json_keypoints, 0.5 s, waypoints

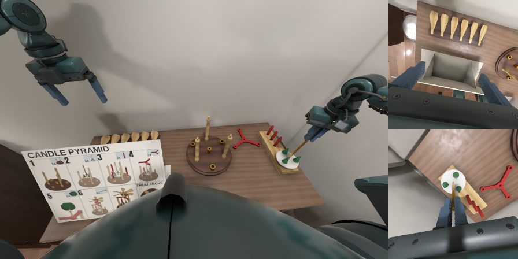R 360 -487 217, -1 0 -100, 51 86 0, 7. L 498 301 358, -1 0 -100, 0 -100 0, 110. Base. Head -7 48. Camera 108 -10 605, 66 -8 -74, -12 -99 0
{"right": {"points": [360.6, -487.0, 336.7, 352.9, -498.7, 216.8, 366.7, -475.3, 216.7]}, "left": {"points": [498.9, 301.4, 478.5, 498.0, 236.1, 358.6, 497.9, 366.1, 358.3]}, "base": [0.0, 0.0, 0.000], "head": [-0.122, 0.837]}

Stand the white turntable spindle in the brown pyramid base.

{"right": {"points": [396.0, -437.2, 409.6, 390.3, -446.7, 289.7, 400.5, -429.5, 289.5]}, "left": {"points": [498.0, 301.2, 478.5, 498.0, 236.2, 358.4, 497.8, 366.2, 358.5]}, "base": [-0.3, 0.3, 0.000]}
